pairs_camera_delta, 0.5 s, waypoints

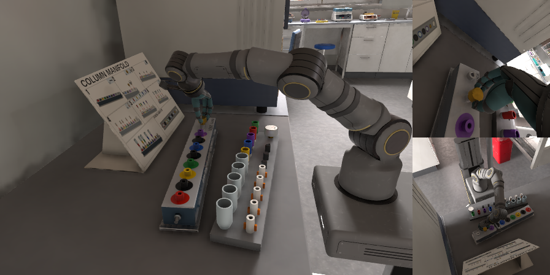R -11 -64 893, 4 89 45, 58 -39 72, 22, tips 6 20 104, 21 55 105, 6 54 105. Base. Camera 431, -4 -90 -44

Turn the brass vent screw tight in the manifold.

position x=-1 y=-1 z=+1 rotation rx=-1.4 ry=-34.0 rz=-16.9 grip=+15 thumb thumb_x=+7 thumb_y=-7 thumb_z=+0 index index_x=-1 index_y=+8 index_z=+0 middle middle_x=+0 middle_y=+9 middle_z=+0 | base forward=+0 left=+0 turn_left=+0.0
